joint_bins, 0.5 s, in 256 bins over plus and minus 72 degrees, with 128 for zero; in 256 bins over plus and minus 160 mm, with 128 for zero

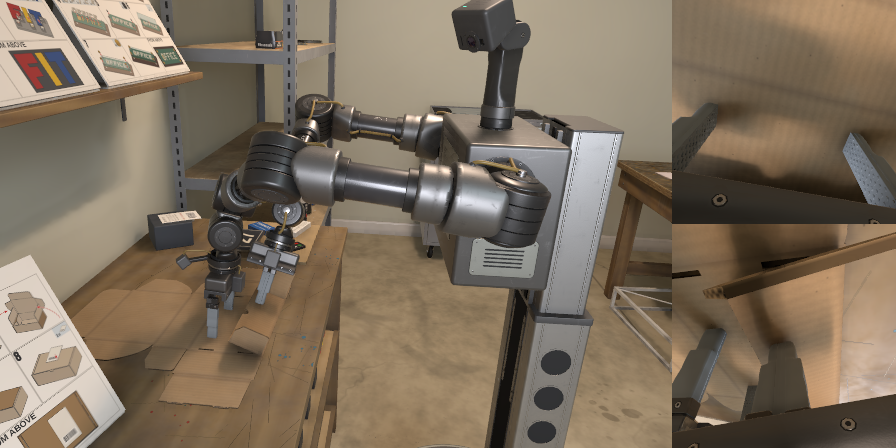R joints 98 11 -118 104 -40 -13 88, 523 14 857, 25 38 -89, -96 2 -26, 0. L joints 99 1 -125 75 -57 12 -15, 600 73 835, 10 0 -100, -2 -100 0, 110. Torso joints 692. Base. Camera 290 1072 1437, 6 -94 -35, -100 -7 3

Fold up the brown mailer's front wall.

129 128 129 130 127 128 130 0 128 128 128 128 128 128 128 255 128 128 128 128
